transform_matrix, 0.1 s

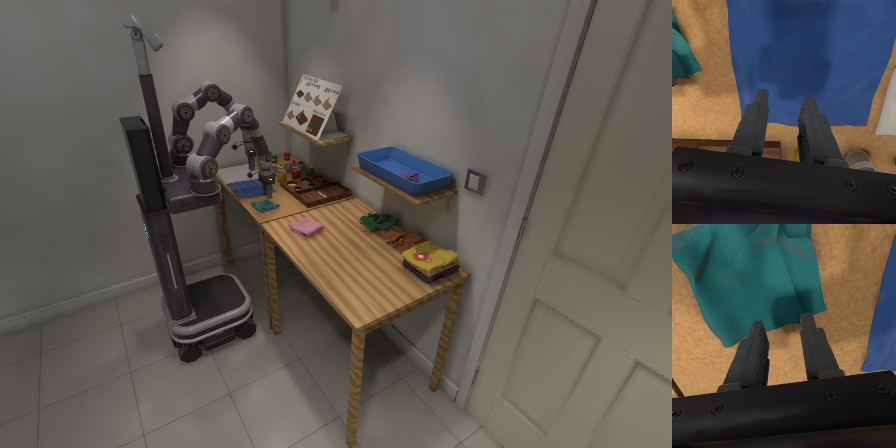R 419 -20 54, 0 0 -100, -8 100 0, 33. L 417 178 143, -2 -7 -100, 21 97 -7, 31. Base. Camera -290 -1768 951, 48 72 -50, 84 -54 2
right matrix: -0.997 -0.083 0.004 0.419 -0.083 0.997 0.003 -0.020 -0.004 0.002 -1.000 0.054; gripper: 0.033
left matrix: -0.978 0.210 -0.020 0.417 0.211 0.975 -0.071 0.178 0.004 -0.074 -0.997 0.143; gripper: 0.031
base: 0.000 0.000 0.000

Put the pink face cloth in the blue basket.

right matrix: -0.990 -0.144 0.003 0.418 -0.143 0.990 0.003 -0.024 -0.003 0.002 -1.000 0.039
